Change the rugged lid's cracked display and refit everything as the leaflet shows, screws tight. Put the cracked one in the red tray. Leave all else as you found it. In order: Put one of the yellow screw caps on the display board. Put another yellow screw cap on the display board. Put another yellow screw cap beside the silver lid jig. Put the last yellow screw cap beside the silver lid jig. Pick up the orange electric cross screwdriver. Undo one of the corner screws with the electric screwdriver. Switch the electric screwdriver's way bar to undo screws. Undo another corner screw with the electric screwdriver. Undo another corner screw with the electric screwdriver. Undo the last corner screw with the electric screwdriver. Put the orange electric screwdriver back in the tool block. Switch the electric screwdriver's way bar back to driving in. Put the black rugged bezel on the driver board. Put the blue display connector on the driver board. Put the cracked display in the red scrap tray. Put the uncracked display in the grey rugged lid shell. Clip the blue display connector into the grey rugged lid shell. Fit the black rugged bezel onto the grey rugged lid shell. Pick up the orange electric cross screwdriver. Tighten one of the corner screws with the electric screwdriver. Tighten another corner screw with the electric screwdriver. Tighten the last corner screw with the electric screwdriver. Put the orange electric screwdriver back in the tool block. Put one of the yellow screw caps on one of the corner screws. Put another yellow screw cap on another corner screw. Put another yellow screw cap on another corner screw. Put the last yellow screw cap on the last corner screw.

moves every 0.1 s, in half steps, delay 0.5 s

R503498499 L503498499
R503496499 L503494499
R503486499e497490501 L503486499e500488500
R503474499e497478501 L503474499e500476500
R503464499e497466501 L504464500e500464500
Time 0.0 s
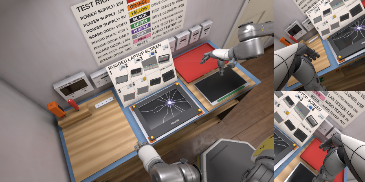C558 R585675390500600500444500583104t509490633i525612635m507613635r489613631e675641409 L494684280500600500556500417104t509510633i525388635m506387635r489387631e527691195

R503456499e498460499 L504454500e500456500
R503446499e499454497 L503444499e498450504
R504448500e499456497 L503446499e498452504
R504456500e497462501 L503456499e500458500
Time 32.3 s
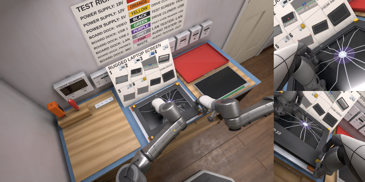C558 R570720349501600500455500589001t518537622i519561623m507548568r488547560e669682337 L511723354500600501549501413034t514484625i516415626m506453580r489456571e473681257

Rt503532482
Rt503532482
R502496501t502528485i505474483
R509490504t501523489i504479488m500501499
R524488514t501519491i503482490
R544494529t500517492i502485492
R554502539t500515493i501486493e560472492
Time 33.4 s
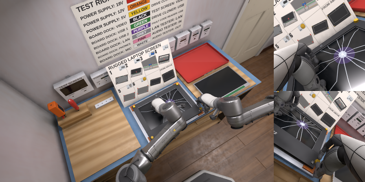C558 R575718352501600500455500589002t517537622i519561624m507549567r488547560e675679337 L511723354500600501549501413034t514484625i516415626m506453580r489456571e473681257

R501530498t500512495i502490495
R499516497t500512495
Rt500512495
Rt500511496
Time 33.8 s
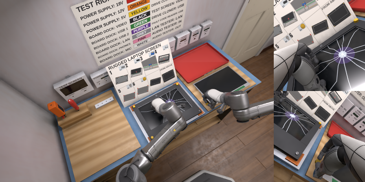C558 R584722359501600500455500589002t517537622i519561624m507549567r488547560e684676335 L511723354500600501549501413034t514484625i516415626m506453580r489456571e473681257

Rt499511496i501490496
Rt499511496
Rt500506498i501495498
Rt500501500i501500500
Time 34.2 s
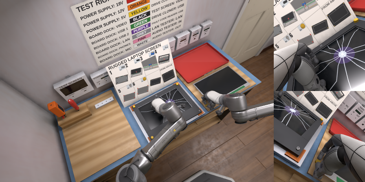C558 R584727359501600500455500589002t517537621i519561624m507549568r488547560e685679333 L511724353500600501549501413034t514484624i516415626m506453580r489456571e473681257

R499506497t500499500
Ri500500499
R499504497t500498500i500500499
Ri500501499
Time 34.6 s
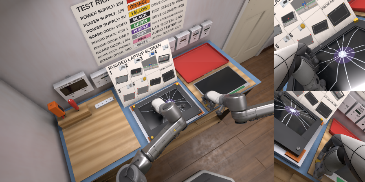C558 R584727359500600500455500589003t517537621i519561624m507549568r488547560e685679333 L511724353500600501549501413034t514484624i516415626m506453580r489456571e473681257

Rt499495500i499505500m500500501 Lt499502502
Rt499493501i499509500m500499505r500498505
Ri498509501m500499506r500499505
Rt500499501i498508501m500500506r500499506
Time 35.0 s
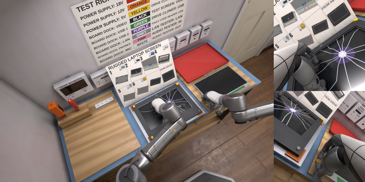C558 R584728359500600500455500589005t517535621i519563624m507549568r488547560e685679332 L511724354500600501549501413034t514484624i516415626m506453580r489456571e473681257

Rt500502500m500500506r501499505
Ri500501501m500499506r501498506
Rt500503499i500496499r500499503
Rt500507498i501492498m500499498r500500499
